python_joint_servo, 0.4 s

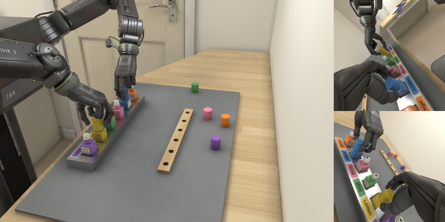R joints 132 43 -126 137 70 -51 76, 416 -91 95, -2 -1 -100, 91 41 -2, 33, tips 12 17 104, 20 62 105, 5 62 105, -8 33 51, -18 33 46. L joints 122 49 -121 120 122 -42 -29, 420 90 94, 0 2 -100, -12 99 2, 34, tips 13 -16 104, 21 -63 106, 5 -63 105, -8 -34 50, -19 -34 45. Torso joints 575. Base. Camera 786 -661 499, -25 83 -51, 96 27 -3
right.servo_j([2.306, 0.751, -2.201, 2.384, 1.216, -0.892, 1.333])
right.gripper.move(0.033)
right.move_thumb(0.012, 0.017, 0.104)
right.move_index(0.020, 0.062, 0.105)
right.move_middle(0.005, 0.062, 0.105)
right.move_ring(-0.008, 0.033, 0.051)
right.move_little(-0.018, 0.033, 0.046)
left.servo_j([2.133, 0.853, -2.110, 2.092, 2.132, -0.735, -0.501])
left.gripper.move(0.034)
left.move_thumb(0.013, -0.016, 0.104)
left.move_index(0.021, -0.063, 0.106)
left.move_middle(0.005, -0.063, 0.105)
left.move_ring(-0.008, -0.034, 0.050)
left.move_little(-0.019, -0.034, 0.045)
torso.move(0.575)
base.move(0.000, 0.000, 0.000)

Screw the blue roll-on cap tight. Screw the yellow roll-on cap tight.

right.servo_j([2.099, 0.908, -2.052, 2.164, 1.899, -0.721, -0.151])
right.gripper.move(0.034)
right.move_thumb(0.012, 0.015, 0.104)
right.move_index(0.020, 0.063, 0.105)
right.move_middle(0.005, 0.063, 0.105)
right.move_ring(-0.008, 0.034, 0.055)
right.move_little(-0.018, 0.033, 0.049)
left.servo_j([2.367, 0.756, -2.299, 2.355, 1.283, -0.695, 1.077])
left.gripper.move(0.035)
left.move_thumb(0.013, -0.015, 0.104)
left.move_index(0.020, -0.063, 0.106)
left.move_middle(0.006, -0.063, 0.105)
left.move_ring(-0.008, -0.033, 0.053)
left.move_little(-0.018, -0.033, 0.049)
